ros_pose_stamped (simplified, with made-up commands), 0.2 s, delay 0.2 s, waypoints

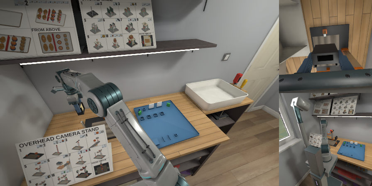R 611 342 288, 1 -1 -100, 100 -2 1, 58. Base. Camera 7 125 775, 77 -24 -59, -30 -96 0
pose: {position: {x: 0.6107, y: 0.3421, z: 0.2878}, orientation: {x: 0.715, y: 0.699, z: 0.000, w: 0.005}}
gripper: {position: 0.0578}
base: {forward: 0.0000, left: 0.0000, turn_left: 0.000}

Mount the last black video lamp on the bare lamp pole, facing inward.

pose: {position: {x: 0.6130, y: 0.3693, z: 0.2150}, orientation: {x: 0.715, y: 0.699, z: 0.002, w: 0.005}}
gripper: {position: 0.0475}
base: {forward: 0.0005, left: 0.0000, turn_left: -0.001}
